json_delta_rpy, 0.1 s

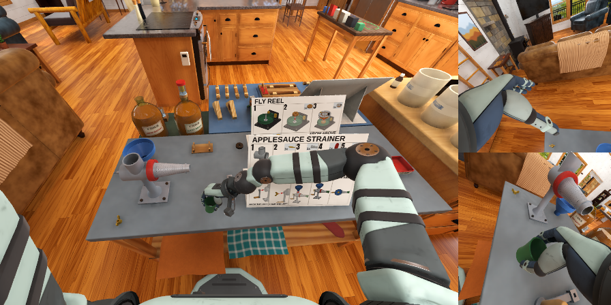R 385 69 71, -24 16 -96, 50 86 2, 28, tips 13 18 104, 20 59 105, 6 58 105, -9 36 47. L 407 445 571, 40 28 -87, 57 -82 0, 81, tips 13 10 103, 18 -89 104, 3 -89 105, -11 -90 102. Base. Head 0 50. Camera 131 0 679, 64 0 -77, 0 -100 0

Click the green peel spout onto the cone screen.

{"right": {"position": {"x": 7.1, "y": 2.2, "z": 6.7}, "rotation": {"roll": 2.4, "pitch": 5.4, "yaw": -5.2}, "grip": 0.16}, "left": {"position": {"x": 0.1, "y": -0.3, "z": 0.1}}}
